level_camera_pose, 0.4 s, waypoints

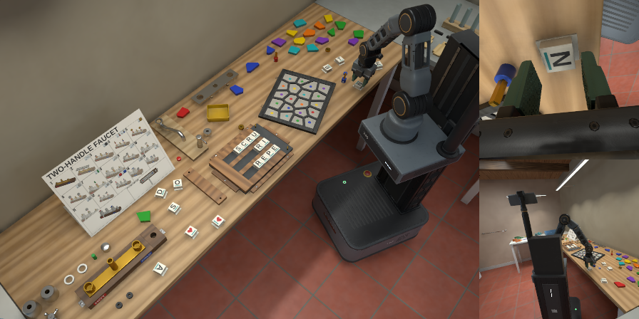R 554 1373 1413, 0 100 0, 75 0 -66, 45. Base. Camera 1419, -1 82 57, 100 1 0
R638843603500600500575500434045 B500500500

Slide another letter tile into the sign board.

R639849604500600500576500435039
